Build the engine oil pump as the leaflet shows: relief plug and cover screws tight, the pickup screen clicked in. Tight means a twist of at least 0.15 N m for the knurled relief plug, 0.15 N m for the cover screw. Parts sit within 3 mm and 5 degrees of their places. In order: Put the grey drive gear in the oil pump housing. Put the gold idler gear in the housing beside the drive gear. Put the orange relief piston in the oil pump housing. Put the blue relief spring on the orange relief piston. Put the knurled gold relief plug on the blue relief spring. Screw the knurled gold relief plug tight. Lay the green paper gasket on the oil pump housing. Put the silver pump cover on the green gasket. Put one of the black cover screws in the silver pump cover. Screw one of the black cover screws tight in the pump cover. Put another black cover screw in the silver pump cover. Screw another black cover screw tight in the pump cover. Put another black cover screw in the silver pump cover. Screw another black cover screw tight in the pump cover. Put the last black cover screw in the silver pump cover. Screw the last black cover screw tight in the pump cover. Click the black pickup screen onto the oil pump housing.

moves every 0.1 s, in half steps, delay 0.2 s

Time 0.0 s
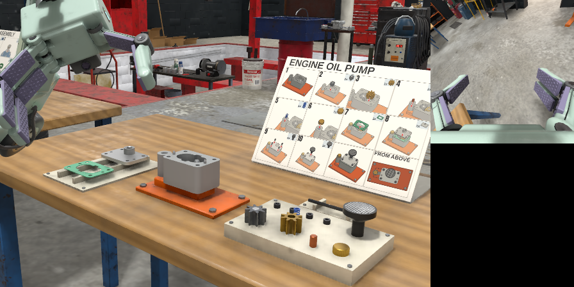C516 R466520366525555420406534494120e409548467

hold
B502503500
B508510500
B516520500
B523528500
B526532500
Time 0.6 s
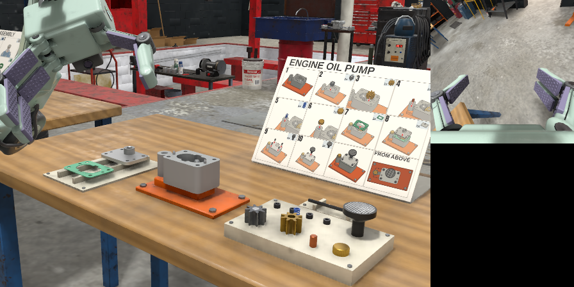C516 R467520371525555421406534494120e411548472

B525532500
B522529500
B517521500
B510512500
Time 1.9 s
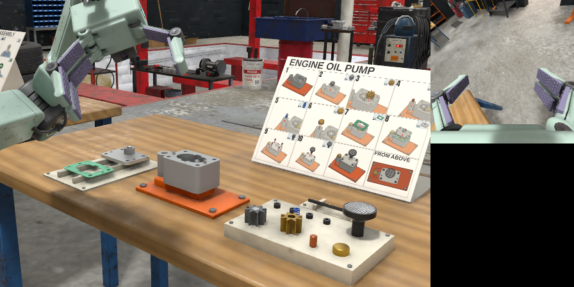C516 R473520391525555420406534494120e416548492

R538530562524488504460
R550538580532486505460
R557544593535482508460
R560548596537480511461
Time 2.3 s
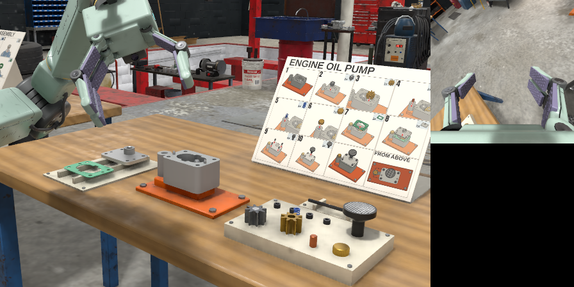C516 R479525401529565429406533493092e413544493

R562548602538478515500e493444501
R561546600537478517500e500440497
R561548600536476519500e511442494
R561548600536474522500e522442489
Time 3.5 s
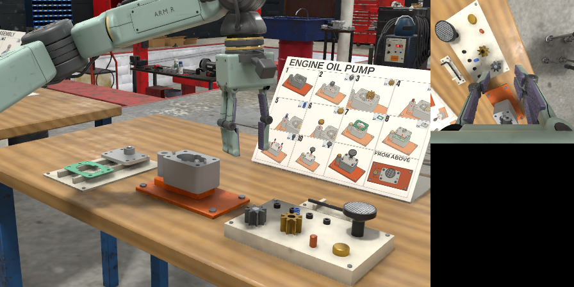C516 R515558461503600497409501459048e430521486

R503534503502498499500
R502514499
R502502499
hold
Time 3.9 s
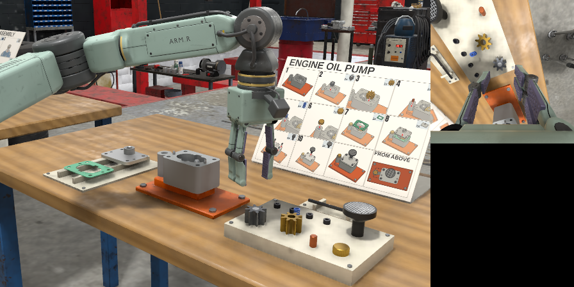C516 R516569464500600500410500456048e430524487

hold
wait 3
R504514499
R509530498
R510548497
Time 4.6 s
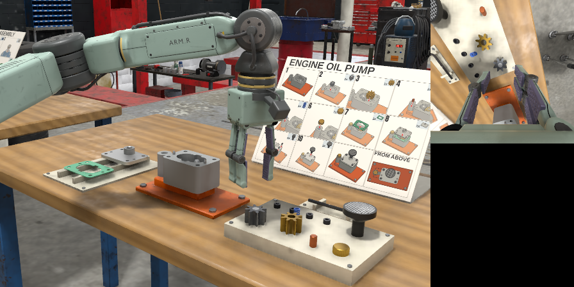C516 R517570464500600500410500456048e431525487

R507556496
R504550499e500520503
R500538500
R498518501
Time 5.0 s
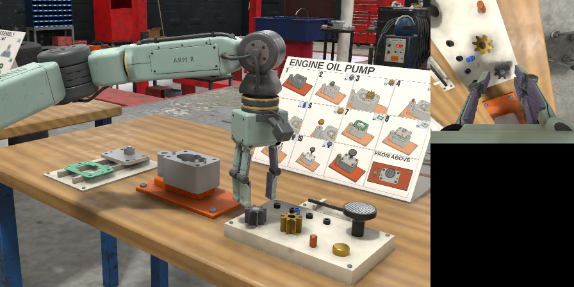C516 R518580463500600500410500456048e432530487

R500508500
hold
hold
hold
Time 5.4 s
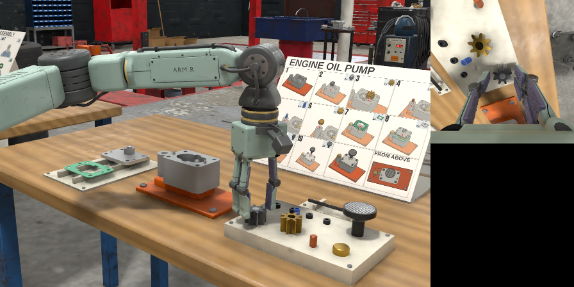C516 R518583463500600500410500456048e432531487

R500498500500500500478
hold
R500500500
hold
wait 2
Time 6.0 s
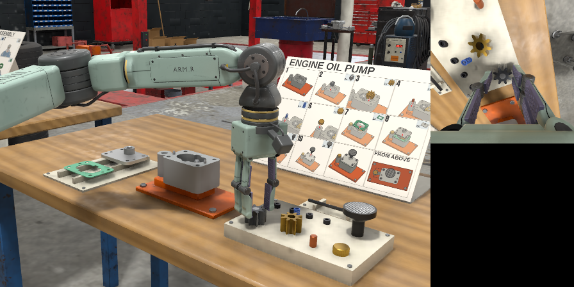C516 R518583463500600500410500456037e432531487

hold
hold
hold
hold
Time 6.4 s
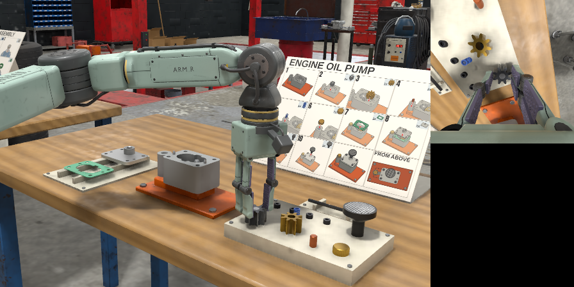C516 R518583463500600500410500456036e432531487

R500480500
R498456501
R495422507
R488406517e491450495
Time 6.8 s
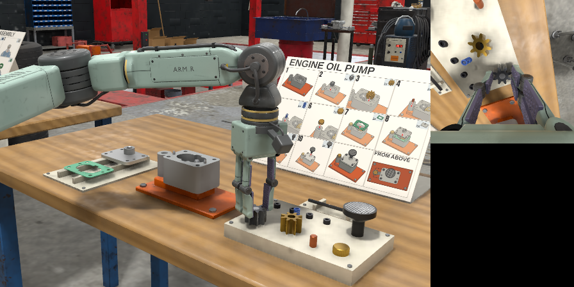C516 R518580463500600500410500456036e432530487

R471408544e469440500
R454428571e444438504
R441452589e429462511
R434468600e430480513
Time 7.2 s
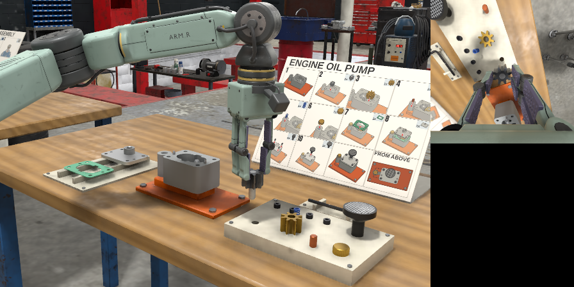C516 R514562470500600500410500456036e425518487

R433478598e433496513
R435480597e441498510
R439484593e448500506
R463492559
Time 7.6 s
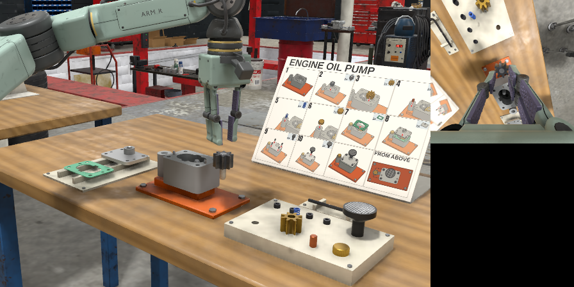C516 R500555490500600500410500456026e411516490

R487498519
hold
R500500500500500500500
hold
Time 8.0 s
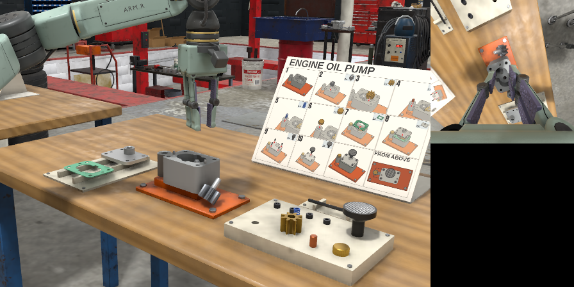C516 R493554500500600500410500456026e407516490

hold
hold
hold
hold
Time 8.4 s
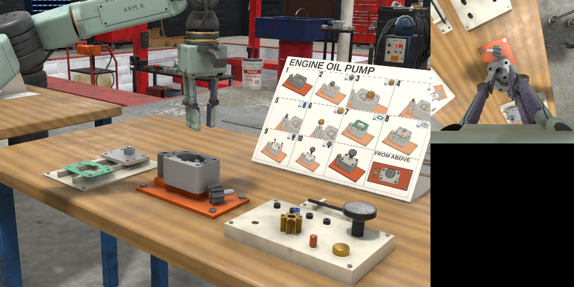C516 R493554501500600499410500456026e407516490

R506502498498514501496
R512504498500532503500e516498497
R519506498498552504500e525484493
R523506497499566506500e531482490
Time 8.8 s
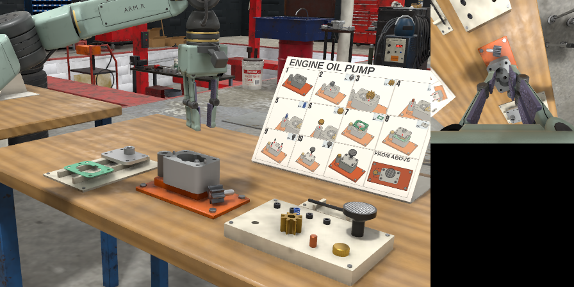C516 R494554500500600499407499462025e408516490

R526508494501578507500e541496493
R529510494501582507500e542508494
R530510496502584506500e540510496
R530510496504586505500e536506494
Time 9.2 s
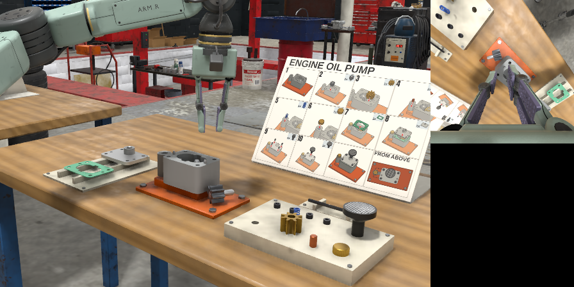C516 R499555499494600500401494512022e416515488

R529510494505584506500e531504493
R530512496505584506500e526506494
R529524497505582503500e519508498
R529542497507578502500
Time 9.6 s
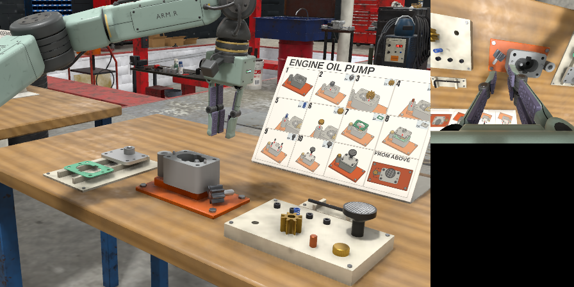C516 R506558499491599507427489567022e423516487

R519570498506556501500
R510590497503532500500
R503580500500512500500
R502556499e497524505
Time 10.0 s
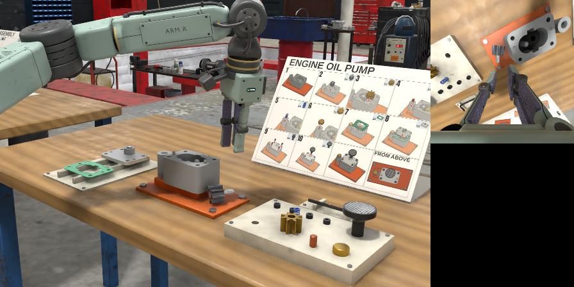C516 R510569498495599515467484593022e424523489

R500528500
R500510500
hold
R500500500
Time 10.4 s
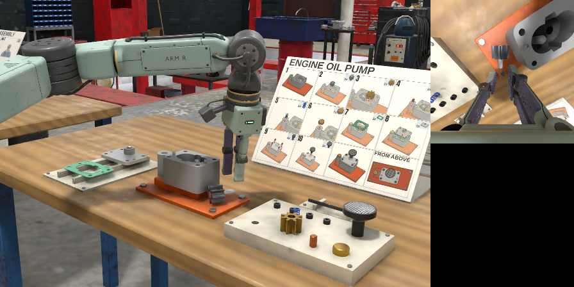C516 R511579498495599515470485594022e424527489

hold
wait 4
R497518500
R493538501
R494548502
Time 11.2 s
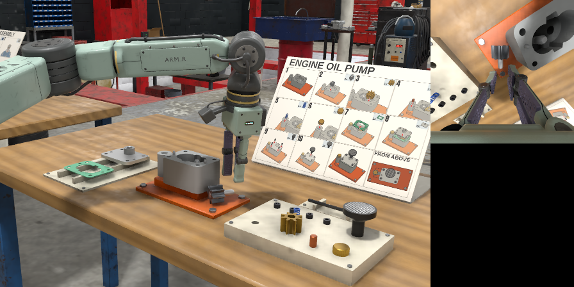C516 R511581498495599515470485594022e424528489

R497544500
R499528498
R500514500
hold
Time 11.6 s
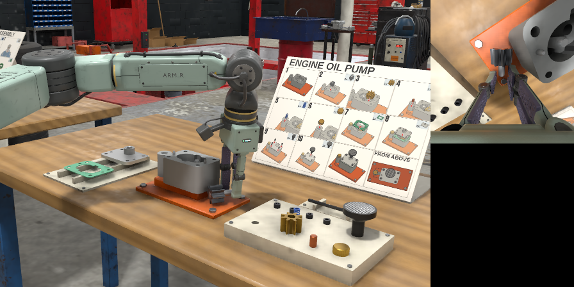C516 R510589498495599515470485594022e423533490

hold
hold
R500498500501500502478
hold
hold
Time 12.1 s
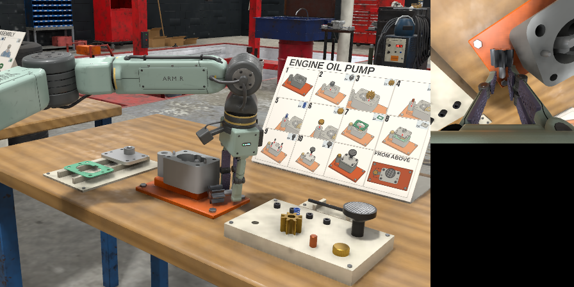C516 R510590498495599515470484594022e423533490

hold
hold
hold
hold
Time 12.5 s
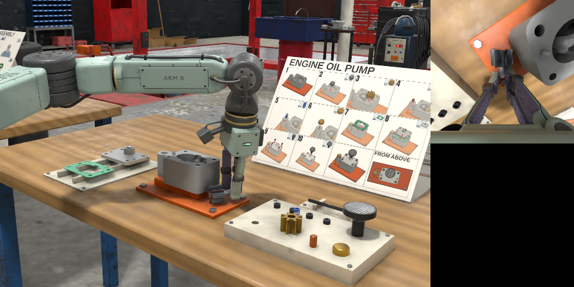C516 R510590498494599515470484594012e423533490

hold
hold
hold
R505480493e503486497
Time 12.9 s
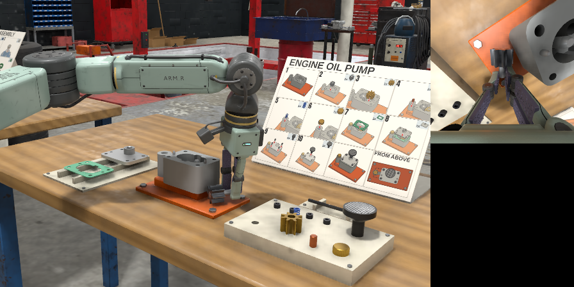C516 R510590498494599515470484594011e423533490

R506460485499504498500e500476497
R495454455488518494500e484482503
R476464426475532495500
R461480408466544497500
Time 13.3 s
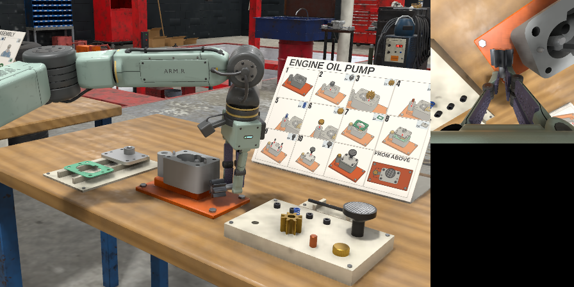C516 R510584494497599512475488596011e422530490

R456494405465552498500
R458506420470562501500e475532507
R467510447478566505500e494522502
R471514462482568507500e503518500
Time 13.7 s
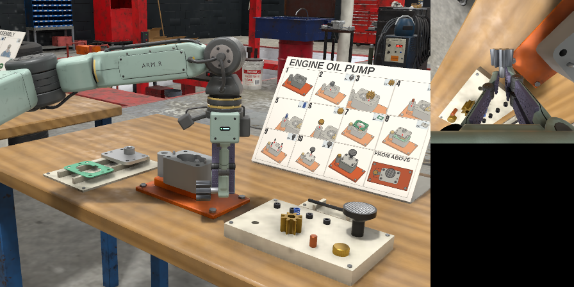C516 R502582475499600490512510599011e414535492

R472518469487566506500e504494499
R477520475491556505500e509486498
R481524480492546506500e507502499
R488532489495528504500e507516499
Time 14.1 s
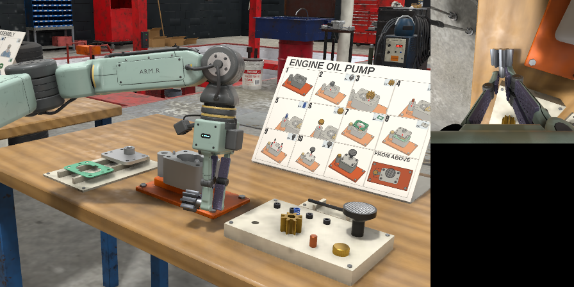C516 R496586468489598483554520581011e414536492

R495536497498512501500e503518500
R499524498
R500508500
hold
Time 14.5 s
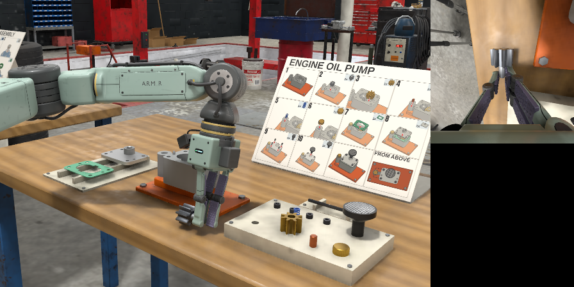C516 R494592467485597483564523573011e415539492

R500500500
hold
hold
R500500500500500500540
R500500500500500500540
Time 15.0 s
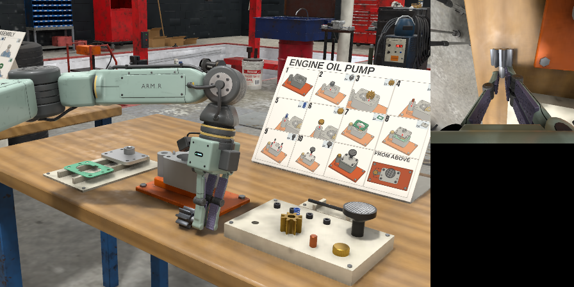C516 R494593466485597483564523573011e415539492

R500500500500500500540
R500500500500500500536
hold
hold
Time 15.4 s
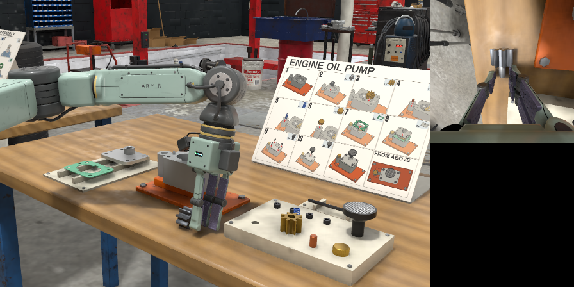C516 R494593466485597483564523573035e415539492

hold
hold
hold
hold
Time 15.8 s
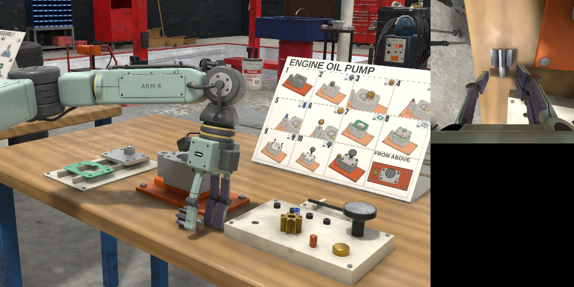C516 R494593466485597483564523573054e415539492

R500500500502500499500
R500500500504500492500
R500498500507500484500
R499496498511498476500
R500496497513498474500
R499496498511498478500
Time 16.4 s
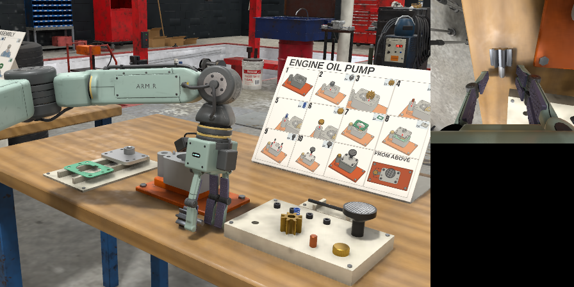C516 R494592466493599487566515574054e409540493

R500498500507500484500e471500503
R500500500
hold
hold
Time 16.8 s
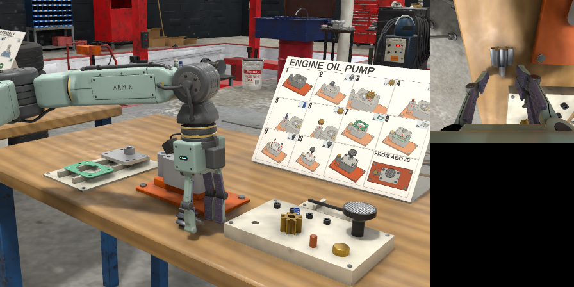C516 R494592466507600494566500575054e403540494

hold
hold
R488500510494498492500
R474500521489498486500
R464500529485498481500
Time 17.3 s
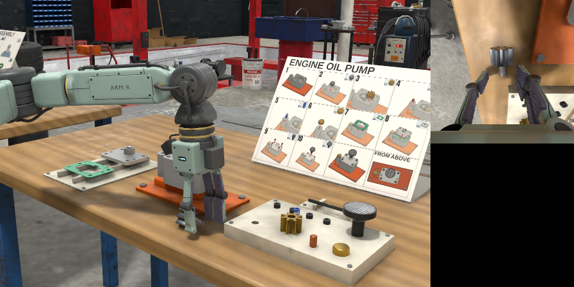C516 R494592466508599493566500575054e401542494

R466502528485498481500
R469504525485498484500e426538488
R473506524486498486500e440532487
R484504515
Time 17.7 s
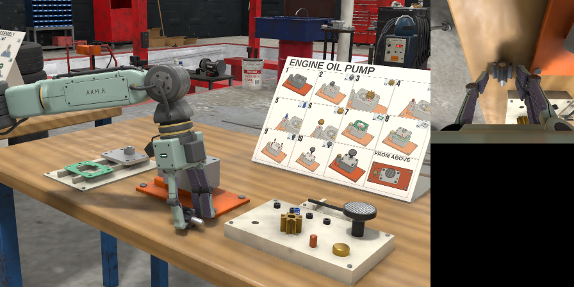C516 R487592472521596483565499576054e384550492

R494502505497500497500
hold
hold
R500500500500500500470
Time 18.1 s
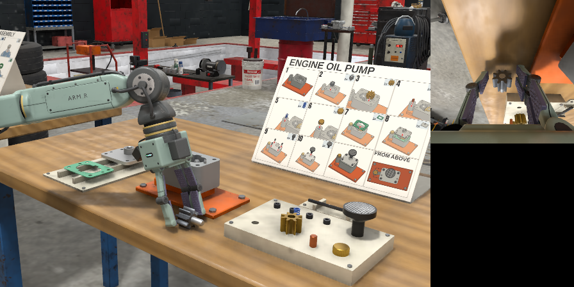C516 R484593474526594478565500576054e379553491

hold
hold
hold
hold
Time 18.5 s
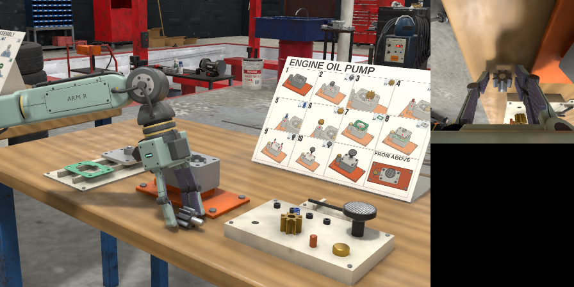C516 R484593474526594478565500576044e379553491

hold
hold
hold
hold
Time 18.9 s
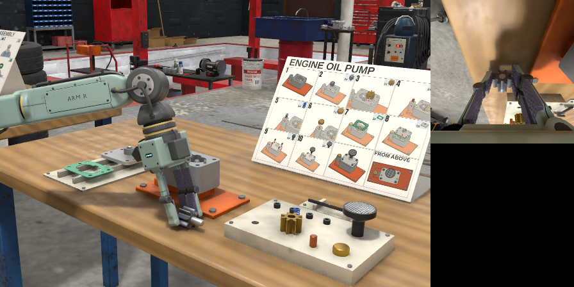C516 R484593474526594478565500576036e379553491

hold
R500478500
R500452500
R500416500
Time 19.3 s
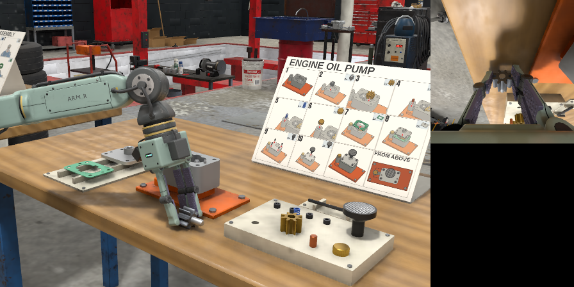C516 R484593474526594478565500576036e380552491

R500396500501502502500e519438508
R512392496506520508500e545422515
R524412488513542513500e576424511
R536448484521562516500e600434506
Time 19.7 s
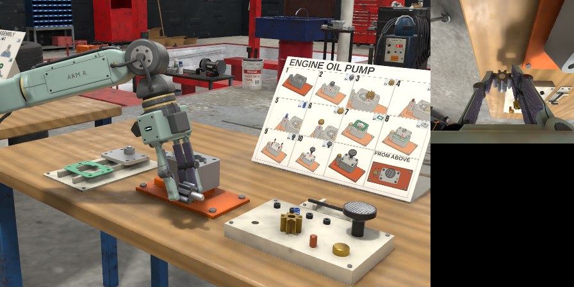C516 R484574474525595479566500575036e385541493

R543482480530574517500e604440498
R545498479534580513500e591426488
R545500479535580508500e577436484
R546500481537582504500e563458485
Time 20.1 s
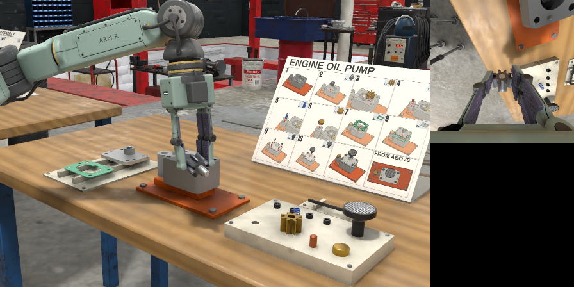C516 R492565471505599489593500537036e406526492

R547500482537582498500e553474485
R549500481539580491500e535482489
R549498481541574484500e519484492
R544502485554552474500
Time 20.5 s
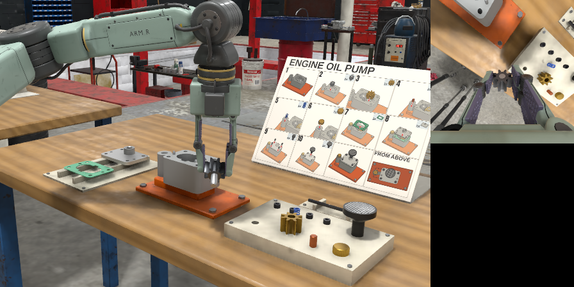C516 R502565467503599515597500477036e417519489

R538504490566530464500e509482492
R535504489574514455500e528482487
R531506490575504452500
R528520490570500453500
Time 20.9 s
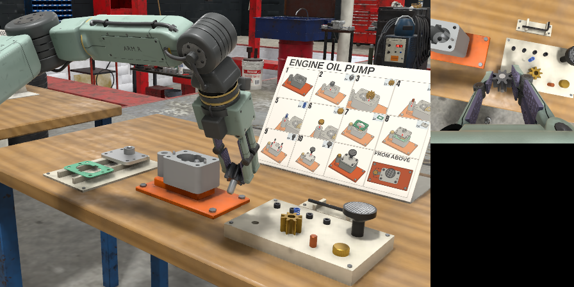C516 R511566464531581550584501446036e421515487

R524536491560500459500
R513548494534500475500e571512473
R503550497512500490500e540514486
R497534500e518510493
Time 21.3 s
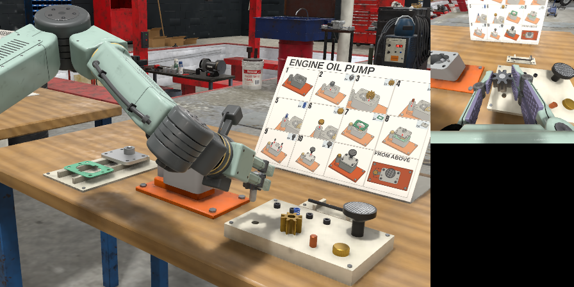C516 R517571462551537578583501445036e438514481

R497516500e503508503
Re500500500
hold
hold
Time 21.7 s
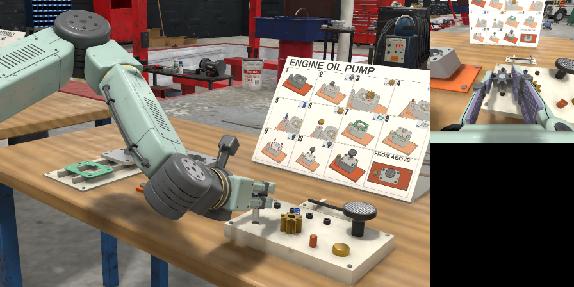C516 R517577462552534579584500445036e440516480

hold
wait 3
R500502500
R500506500
R500510500
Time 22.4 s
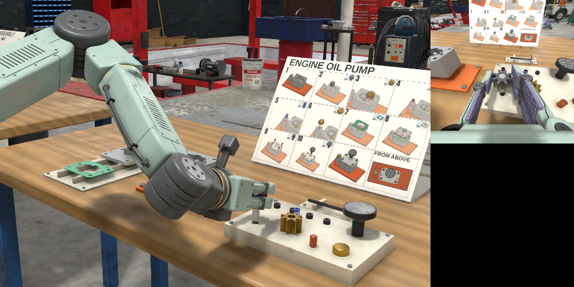C516 R517578462551534579584500445036e440516480

R500510500
R500510500
R500510500
R500512500
